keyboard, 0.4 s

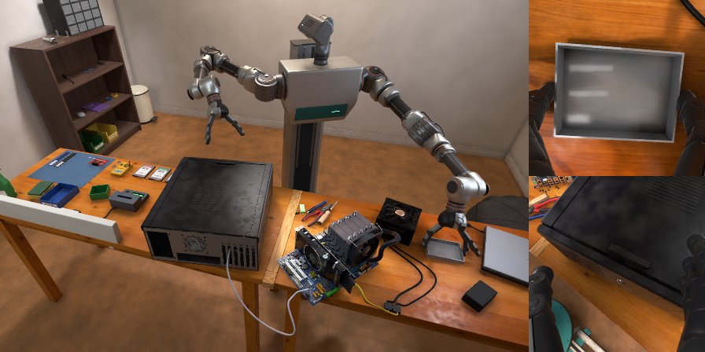R -167 666 1173, 29 66 -69, -91 -2 -41, 126, tips 0 -75 145, 23 74 147, 0 74 147, -23 74 147. L 667 925 790, -12 91 -41, -96 0 28, 117, tips 0 69 145, 23 -102 130, 0 -65 147, -23 -102 130. Base. Camera 944, 0 60 80, 100 0 0

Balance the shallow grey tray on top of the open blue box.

L> r18 x17 thumb 0 -8 1 index 0 7 6 middle 0 6 0 ring 0 7 6
